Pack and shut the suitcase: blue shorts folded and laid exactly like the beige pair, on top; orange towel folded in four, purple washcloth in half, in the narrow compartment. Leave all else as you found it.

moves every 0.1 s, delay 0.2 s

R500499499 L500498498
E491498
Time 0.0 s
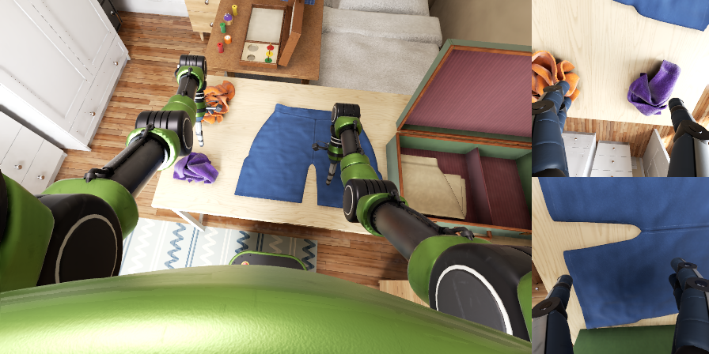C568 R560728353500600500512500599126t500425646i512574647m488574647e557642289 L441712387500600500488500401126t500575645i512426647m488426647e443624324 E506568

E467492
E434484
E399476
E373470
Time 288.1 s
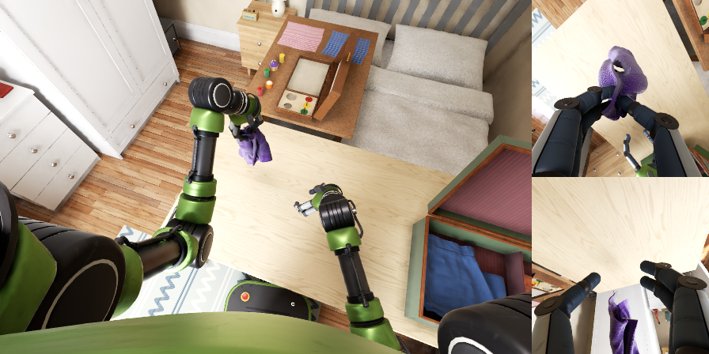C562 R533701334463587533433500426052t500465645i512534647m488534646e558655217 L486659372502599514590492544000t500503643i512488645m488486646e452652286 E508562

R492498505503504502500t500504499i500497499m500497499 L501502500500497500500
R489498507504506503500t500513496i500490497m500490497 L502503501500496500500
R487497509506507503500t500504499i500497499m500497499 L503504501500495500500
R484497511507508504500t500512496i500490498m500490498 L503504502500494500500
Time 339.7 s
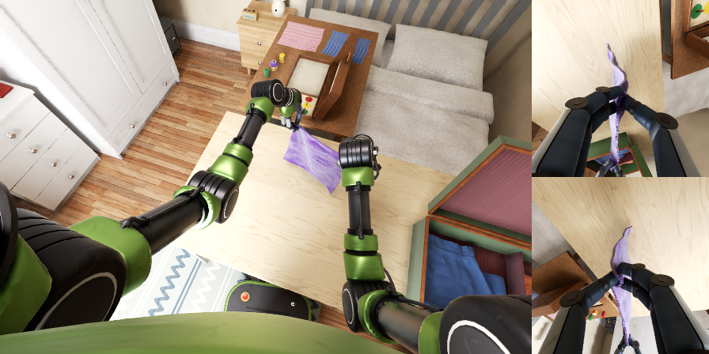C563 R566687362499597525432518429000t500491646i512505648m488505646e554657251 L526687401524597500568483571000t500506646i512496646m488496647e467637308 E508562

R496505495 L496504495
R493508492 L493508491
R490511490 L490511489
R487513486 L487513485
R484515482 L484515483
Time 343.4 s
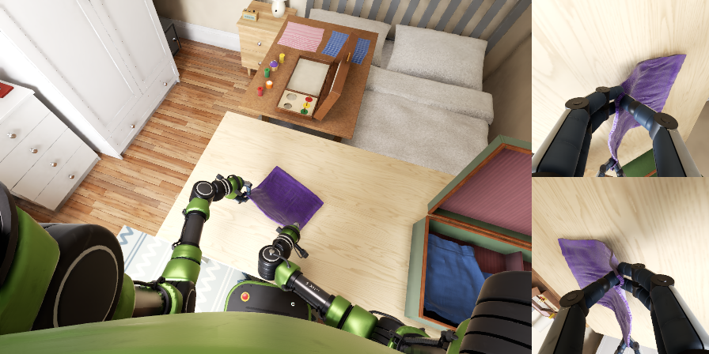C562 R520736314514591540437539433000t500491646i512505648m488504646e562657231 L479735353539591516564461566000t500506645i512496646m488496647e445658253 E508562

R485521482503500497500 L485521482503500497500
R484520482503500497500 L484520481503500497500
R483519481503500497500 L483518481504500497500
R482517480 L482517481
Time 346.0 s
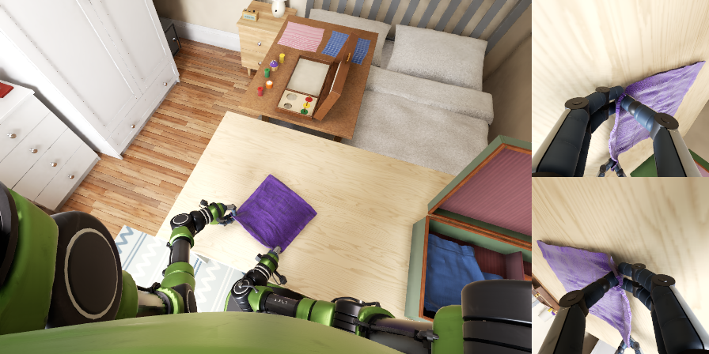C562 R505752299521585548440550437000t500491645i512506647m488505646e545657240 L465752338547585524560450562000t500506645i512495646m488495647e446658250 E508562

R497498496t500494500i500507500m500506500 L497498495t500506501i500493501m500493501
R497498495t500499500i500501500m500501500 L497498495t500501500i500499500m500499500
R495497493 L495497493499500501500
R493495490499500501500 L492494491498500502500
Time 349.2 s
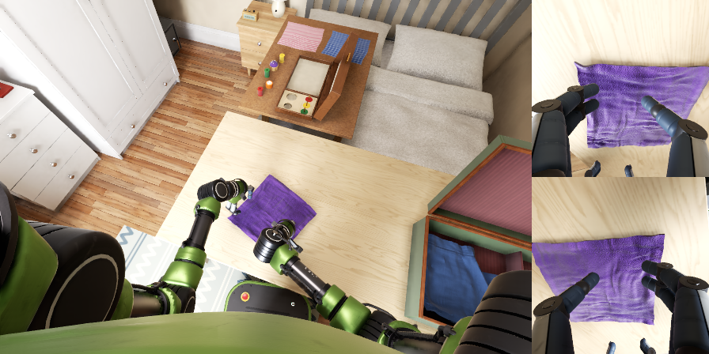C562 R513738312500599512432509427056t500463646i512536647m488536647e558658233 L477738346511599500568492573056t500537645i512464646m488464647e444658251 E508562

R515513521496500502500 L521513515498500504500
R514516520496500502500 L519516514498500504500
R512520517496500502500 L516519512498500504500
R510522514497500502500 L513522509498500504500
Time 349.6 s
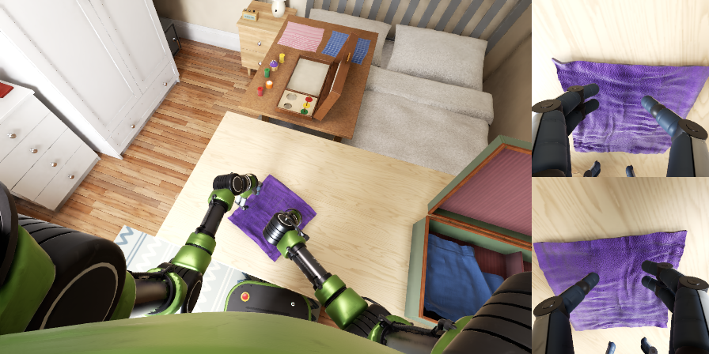C562 R519741320497600505432502427056t500463646i512536647m488536647e555658236 L485741352505600498568498573056t500537645i512464646m488464647e447658261 E508562

R506523508498500501500 L508523505
R503522503 L504522502
R501520500 L501519499
R500517498 L500516499
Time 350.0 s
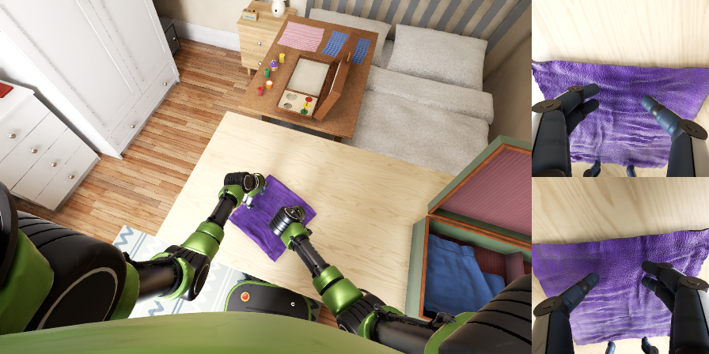C563 R522749324495600501432497427056t500463646i512536647m488536647e551658241 L488749355501600495568503573056t500537645i512464646m488464647e450656270 E508562

R500513498 L500512499
R500509499 L500509500
R500505500 L500505499
hold
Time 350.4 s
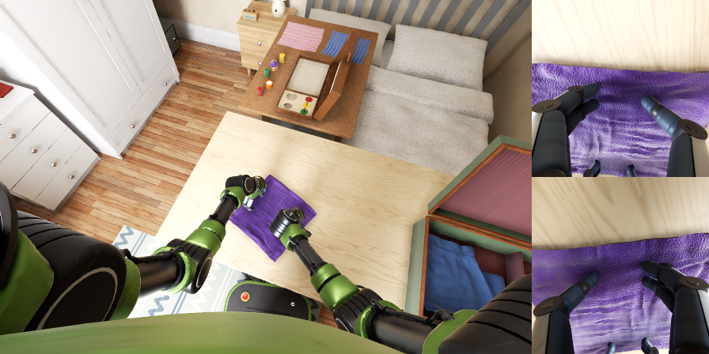C562 R522755324495600501432497427056t500463646i512536647m488536647e550657244 L489754355501600495568503573056t500537645i512464646m488464647e452655273 E508562

hold
hold
Rt500505500i500495500m500495500 Lt500495500i500505500m500505500
hold
Rm500495500 Lm500505500
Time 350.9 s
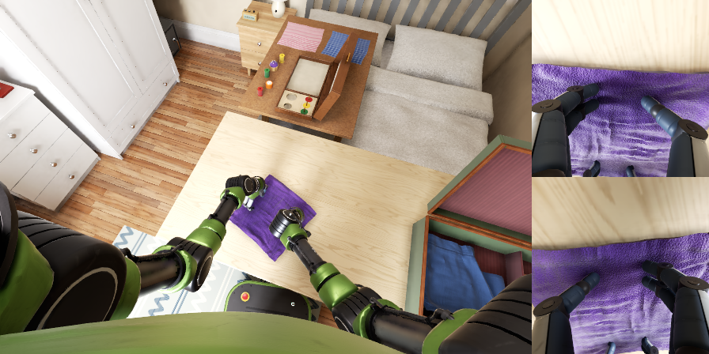C562 R522755325496600502432498427056t500463645i512537647m488536647e550657246 L489755356501600496568502573056t500537645i512464646m488464647e452655275 E508562

Rt500505500i500495500m500495500 Lt500495500i500505500m500505500
Rt500505500i500495500m500495500 Lt500495500i500505500m500505500
Ri500495500m500495500 Lm500505500
Rt500505500i500495500m500495500 Lt500495500i500505500m500505500
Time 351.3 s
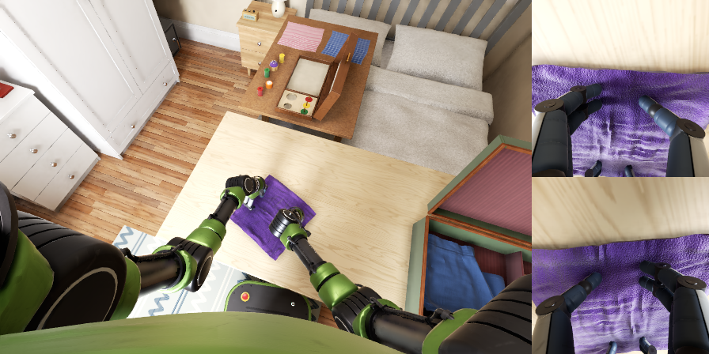C562 R522755325495600502432498427048t500467645i512533647m488532647e549657245 L489755356501600496568502573048t500533645i512468646m488469647e452655275 E508562

Rt500505500i500495500m500495500 Li500505500m500505500
Ri500495500m500495500 Lt500495500m500505500
Rt500505500i500495500m500495500 Lt500495500i500505500m500505500
Ri500495500m500495500 Lm500505500
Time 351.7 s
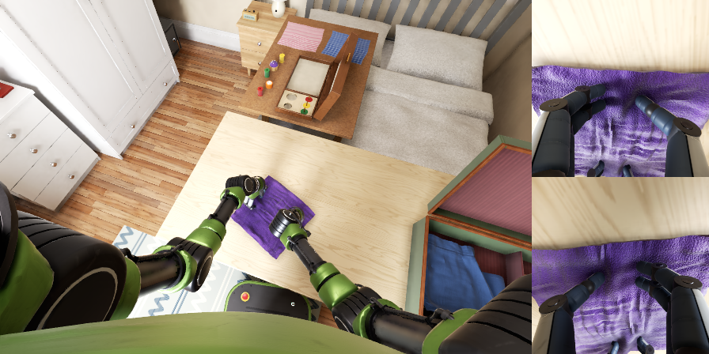C562 R522755325495600502432498427039t500471645i512529647m488526647e549657246 L489755356501600496568502573038t500529645i512473646m488474647e452655275 E508562

Rt500505500i500495500m500495500 Lt500496500i500504500m500505500
Rt500504500i500495500m500495500 Lt500496500i500504500m500505500
Rt500504500i500495500m500495500 Lt500496500i500504500m500505500
Rt500504500i500495500m500495500 Lt500496500i500504500m500505500
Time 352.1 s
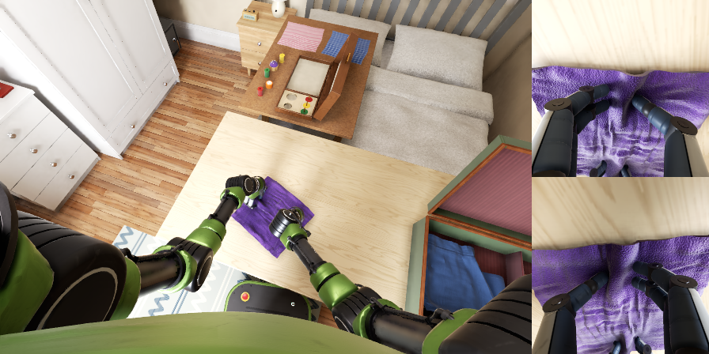C562 R522755325495600502432498427030t500475645i512524647m488521647e549657245 L489755356501600496568502573029t500524645i512477646m488479647e452655275 E508562

Rt500504500i500495500m500495500 Lt500496500i500504500m500505500
Rt500504500i500495500m500494500 Lt500496501i500504501m500506500
Rt500504500i500495500 Lt500496501i500504501m500506500
Rt500504500i500496500m500494499 Lt500495500i500505500m500506500
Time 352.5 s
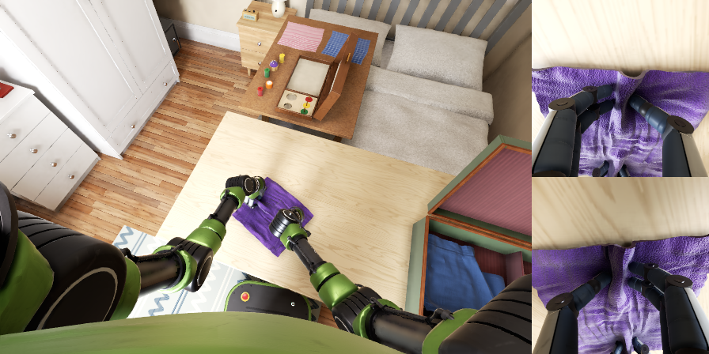C562 R522755325495600502432498427022t500479645i512520646m488517647e549657246 L489755356501600496568502573021t500521645i512481646m488484647e452655275 E508562

Rt500504500i500496500m500494499 Lt500494500i500506500m500506500
Rt500504501i500496501m500495500 Lt500494500i500506500m500506500
Ri500496500m500496500 Lt500495500i500505500m500506500
Rt500504500i500495500m500496500 Lt500494500i500506500m500507500
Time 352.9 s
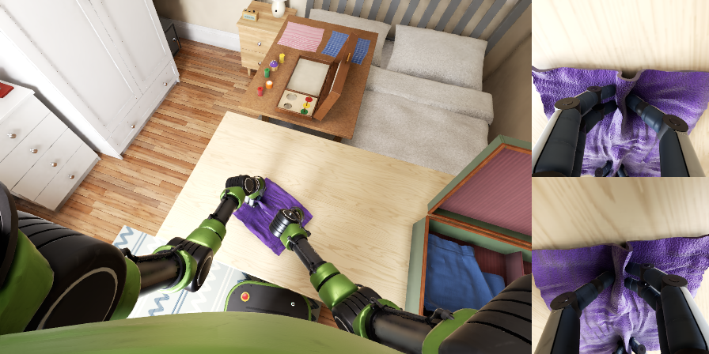C562 R522755325495600502432498427011t500484645i512514646m488510646e549657246 L489755356501600496568503573009t500515646i512487647m488490647e452655275 E508562

Rt500505500i500495500m500495500 Lt500494500i500506500m500507499
Rt500505500i500495500m500495500 Lt500499499i500506499m500503498
Rt500501500i500495500m500494500 Li500507499m500503498
Rt500500499i500494500m500493499 Li500507499
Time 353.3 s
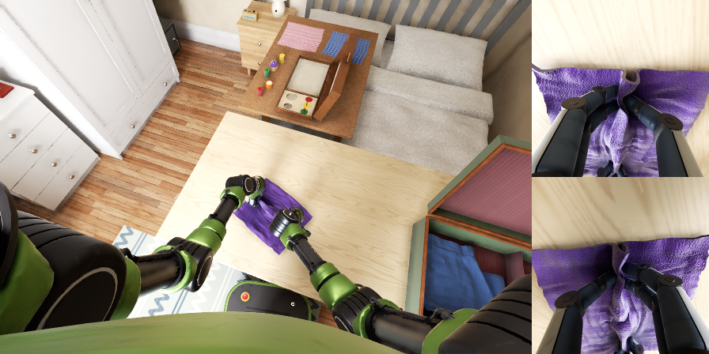C562 R522755325495600502432498427004t500487646i512510647m488507647e549657246 L489755356501600496568502573002t500512647i512492647m488493649e452655275 E508562

Ri500494499m500498498 Lt500493497i500505498m500507497
Ri500494499 Lt500482492i500512494m500515493
Rt500506498i500496498m500494497 Lt500472485i500519489m500522489
Rt500517493i500488494m500485494 Lt500469482i500522487m500524486
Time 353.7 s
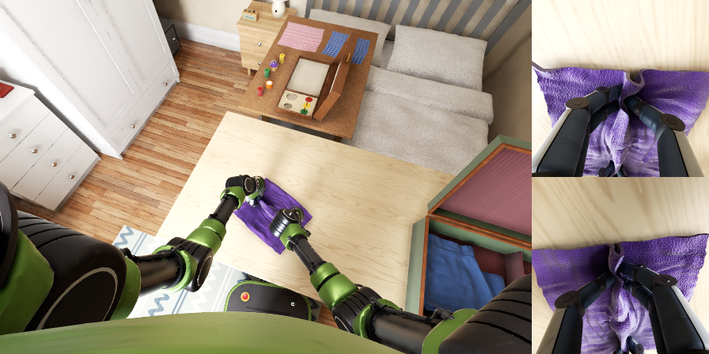C562 R522755325495600502432498427003t500486646i512507647m488505648e550657246 L489755356501600496568503573002t500513646i512495647m488494648e452655275 E508562

Rt500526486i500480489m500477489
Rt500529484i500478488m500475487 Lt500471483i500521488m500523487
hold
Rt500527484
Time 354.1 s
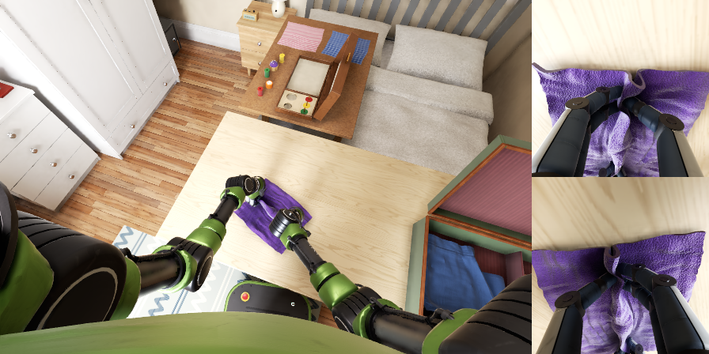C562 R522755325495600501432498427000t500488645i512504646m488503647e549657246 L489755356501600496568503573000t500511645i512496646m488496647e452655275 E508562

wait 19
R501500498 L500499498
R501497498 L500496498
R501493498 L500492498
R501488498 L500488499
R500483499 L500483499
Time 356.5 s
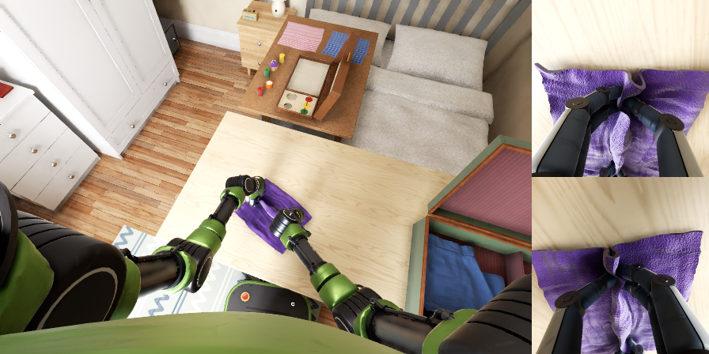C562 R522755325495600501432498427000t500488645i512503646m488503647e550657245 L489754355501600495568503573000t500511645i512496646m488496647e452655274 E508562

R500480498 L500480499
R500477499 L500476498
R500474498 L500474499
R500472500 L500472499
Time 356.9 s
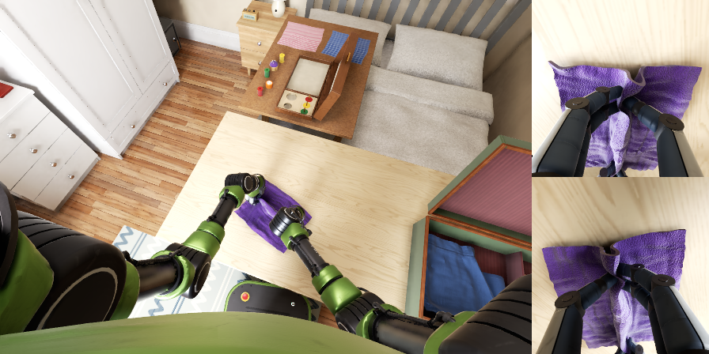C562 R522749324495600501432498427000t500488645i512503645m488503647e551658242 L489749355501600495568503573000t500511645i512496646m488496647e451656271 E508562

R500471499 L500471499
R500471499 L499471499
R500471499 L500470500
R500471500 L499471500
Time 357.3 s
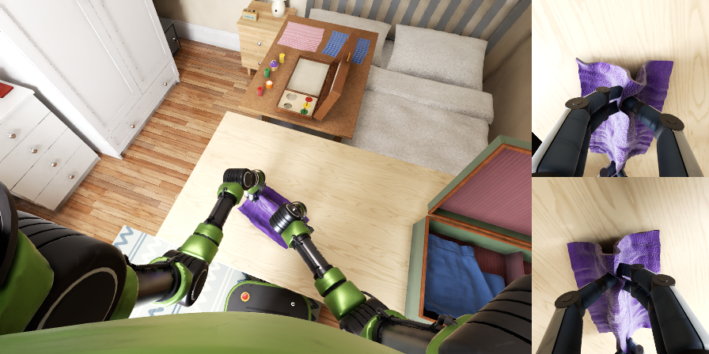C562 R522740325495600501432498427000t500488645i512503645m488503647e553658239 L489740355501600495568503573000t500511645i512496646m488496647e449657267 E508562

R500471500 L499471499
R499471500 L499471500
R498471500 L498471501
R497471501500499500500 L498471502
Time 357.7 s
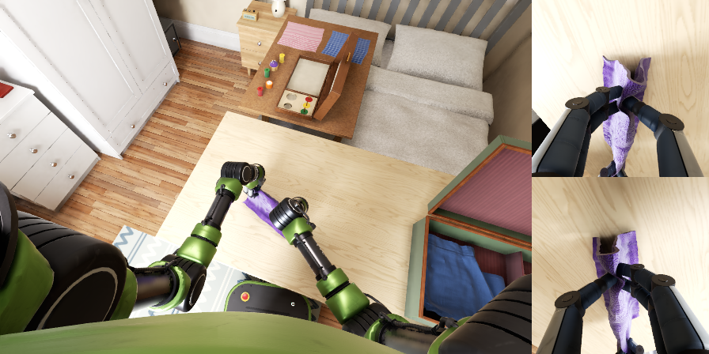C562 R522730325495600501432498427000t500488645i512503645m488503647e554658237 L488730355501600496568503573000t500511645i512496646m488496647e448657265 E508562

R497471502 L497471502
R497472503 L497471502500499500500
R497472503 L496472502
R496472503 L496472502
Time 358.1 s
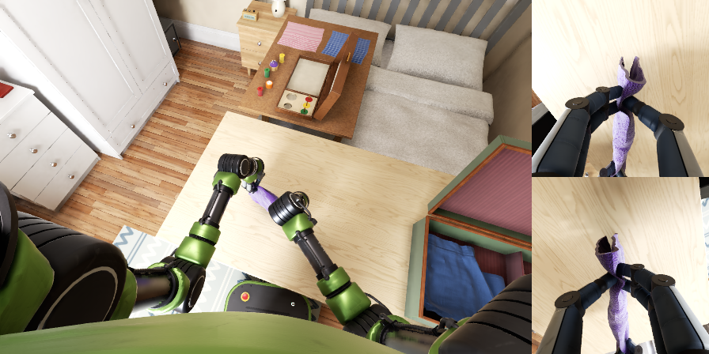C562 R521721325495600501433498426000t500488645i512503645m488503647e554658236 L488720356501600496568503573000t500511645i512496646m488496647e448657264 E508562

R495472503500499499500 L495472503
R495472504 L495472504501500500500
R495472505 L494472505
R494472506500499499500 L494472505
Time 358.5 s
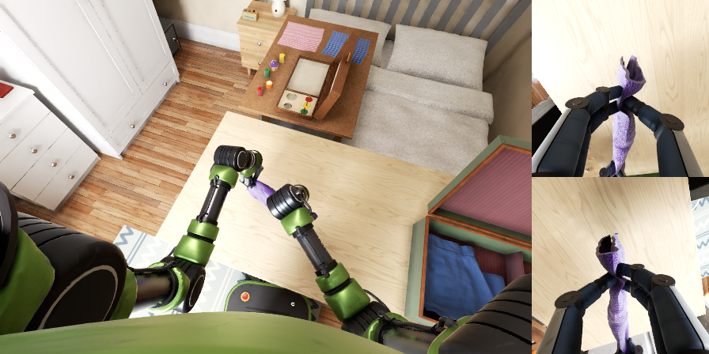C562 R520711327495600501433498426000t500488645i512503645m488502647e554658238 L486711357501600496568503574000t500511645i512496646m488496647e448657264 E508562

R493472506 L493472505500499500500
R493473507500499499500 L493473506
R492474507500499499500 L492473507500499499500
R491474508500498499500 L491474508
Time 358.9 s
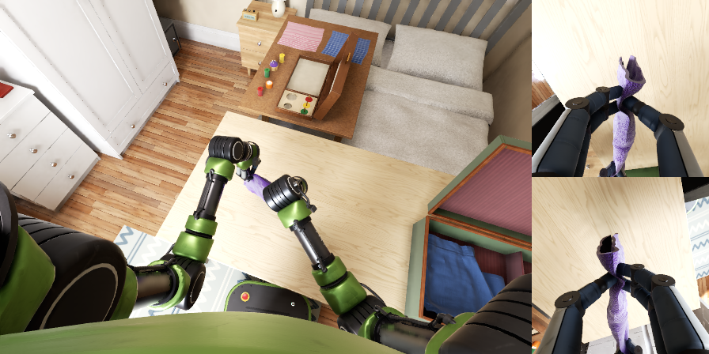C562 R518702329496600501434499425000t500488645i512503645m488502647e552658241 L484702359501600496567502574000t500511645i512496646m488496647e448657265 E508562

R491475509 L490475508501499499500
R491477510500498499500m500477487 L489477509
R491481510 L489481508
R491485509500498499500 L490485508
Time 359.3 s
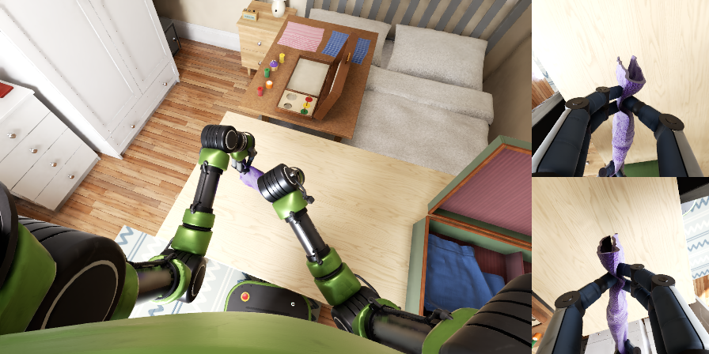C563 R515693332497600501435499424000t500488645i512503645m488502647e549657245 L481693362502600497566501575000t500511645i512496646m488496647e448657268 E508562

R492489508 L491489507500499500500
R493493506 L493492506
R494496504 L495495504
R496498502 L497498502
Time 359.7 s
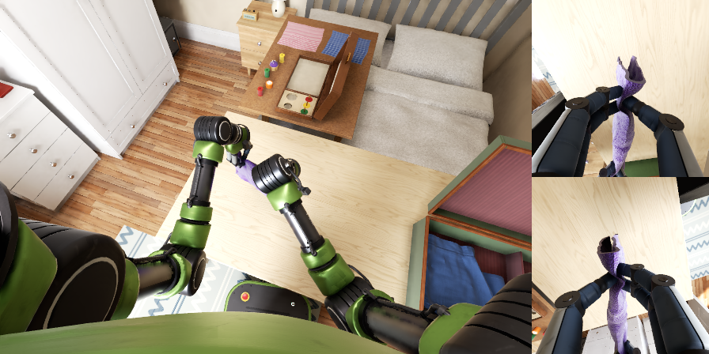C563 R512689336498600501437500422000t500488645i512503645m488502647e546656250 L478688365502600497566500575000t500511645i512496646m488496647e449656271 E508562

R498499501501499500500 L498499500501500500500
hold
L500499499
R501499498
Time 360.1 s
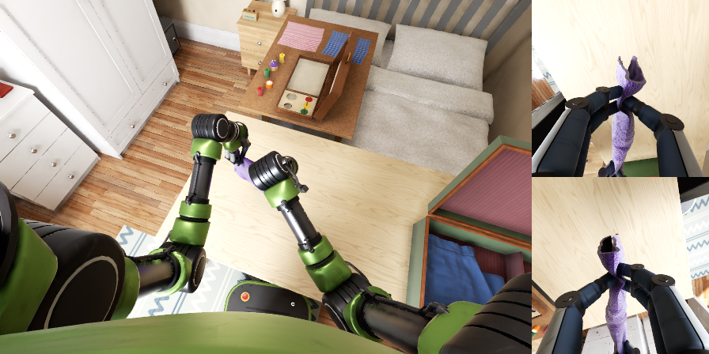C563 R511688337498600501437500422000t500488645i512503645m488502647e545656252 L477688366502600498566500576000t500511645i512496646m488496647e448656273 E508562

hold
hold
hold
hold
hold
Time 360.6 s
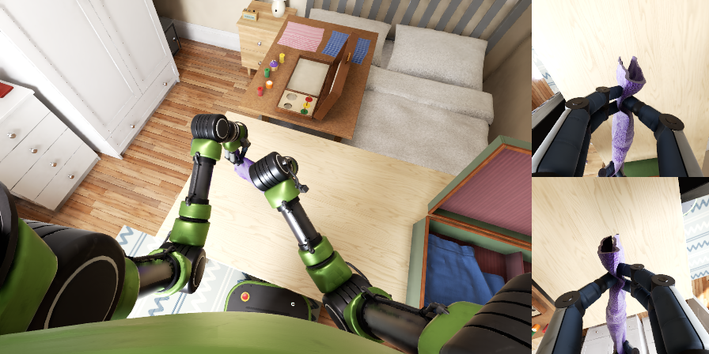C563 R511688337498600502438500422000t500488645i512503645m488502647e545656252 L477688366503600498565500576000t500511645i512496646m488496647e448656272 E508562

hold
hold
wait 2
B500499498
B501496490
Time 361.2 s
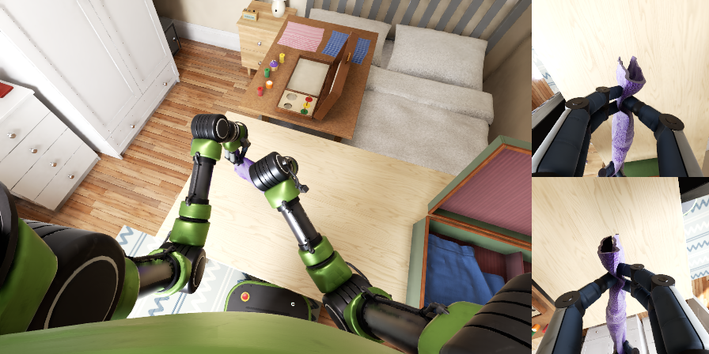C563 R511688337498600502438500422000t500488645i512503645m488502646e545656252 L477688366503600498565500576000t500511645i512496646m488496647e448656272 E508562

B501491477
B502487463
B502482450
B503478440
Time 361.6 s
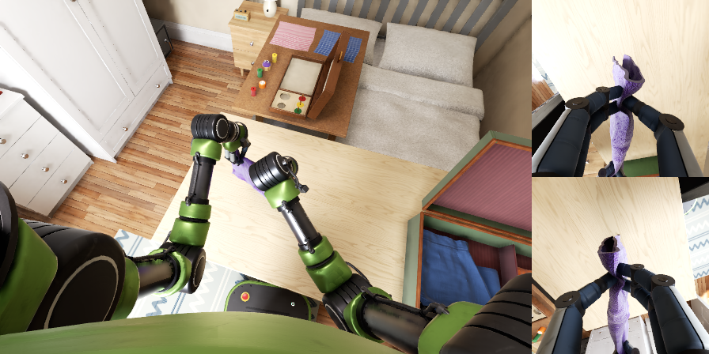C563 R512688337499600502438500422000t500488645i512503645m488502646e546656252 L477688366503600498565500576000t500511645i512496646m488496647e449656272 E508562

B503474432
B503473425
B503471421
B503471419
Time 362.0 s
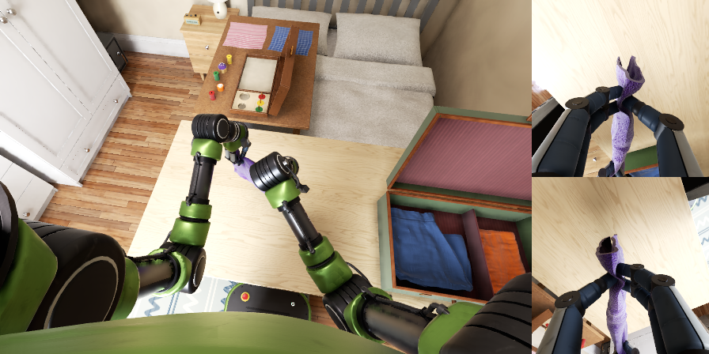C563 R511688336498600501438500422000t500488645i512503645m488502647e543656252 L477688366503600498566500576000t500511645i512496646m488496646e446656271 E508562

B503471420
B503472423
B503474429
B503477436
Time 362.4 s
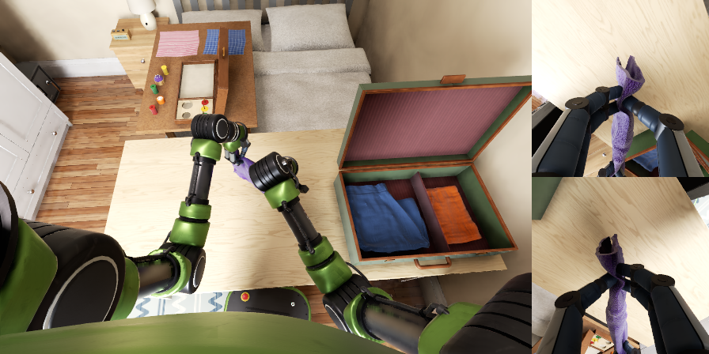C563 R511688336498600501438500422000t500488645i512503645m488502647e543656252 L476688366502600498565500576000t500510645i512496646m488496646e445656270 E508562

B502480445
R498499498500501499500 B502484457
B502489470
B501495484
